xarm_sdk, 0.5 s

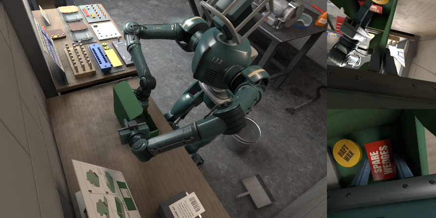R 464 -51 801, 35 -1 -94, -3 -100 0, 51. L 541 74 936, -13 -90 -42, 99 -13 -2, 9. Base. Camera 740 542 1647, -40 -50 -77, -86 49 13
right.set_servo_cartesian([463.8, -51.3, 801.2, 179.9, -20.7, -1.6])
right.set_gripper_position(392)
left.set_servo_cartesian([541.5, 73.5, 936.3, -176.6, 65.3, 85.6])
left.set_gripper_position(69)
base.move(0.0, 0.0, 0.0)

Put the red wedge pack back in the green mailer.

right.set_servo_cartesian([463.4, -51.0, 801.0, 179.9, -20.7, -1.6])
right.set_gripper_position(512)
left.set_servo_cartesian([541.4, 73.8, 936.3, -176.2, 65.5, 86.0])
left.set_gripper_position(56)
base.move(0.2, -0.2, 0.0)
